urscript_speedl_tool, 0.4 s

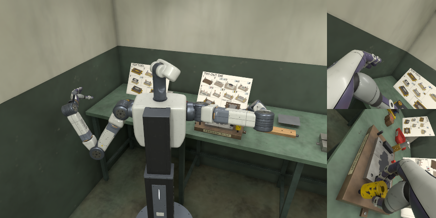R 500 966 1460, 12 95 28, -84 -5 54, 28, tips 15 25 124, 24 68 126, 6 67 125, -10 42 56, -22 42 50. L -534 720 1491, 56 23 79, 74 28 -61, 96, tips 15 12 123, 21 -106 124, 4 -106 125, -13 -107 122, -28 -104 102. Base. Camera 1075, -1 50 87, 100 3 0

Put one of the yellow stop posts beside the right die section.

speedl(in_tool([0.014, -0.002, 0.041, 0.00, 0.00, 0.00]), a=5) # right
rq_move(221) # right
set_thumb([0.000, 0.000, 0.000]) # right
set_index([0.000, 0.000, 0.000]) # right
set_middle([0.000, 0.000, 0.000]) # right
set_ring([0.000, 0.000, 0.000]) # right
set_little([0.000, 0.000, 0.000]) # right
speedl(in_tool([0.000, 0.000, 0.000, 0.00, 0.00, 0.00]), a=5) # left
rq_move(0) # left
set_thumb([0.000, 0.000, 0.000]) # left
set_index([0.000, 0.000, 0.000]) # left
set_middle([0.000, 0.000, 0.000]) # left
set_ring([0.000, 0.000, 0.000]) # left
set_little([0.000, 0.000, 0.000]) # left
set_base([0.000, 0.000, 0.000])
